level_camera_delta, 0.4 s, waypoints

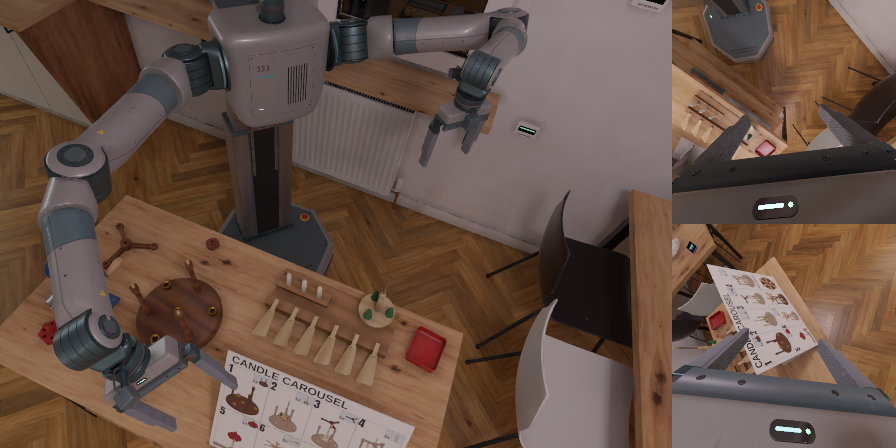R -169 860 202, 52 84 -13, -79 42 -45, 128. L 371 779 827, 0 100 0, 90 0 44, 128. Base. Camera 1185, 8 80 59, 100 -10 0

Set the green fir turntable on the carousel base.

R543484536502501502422 L500500500500500500500 B500500500
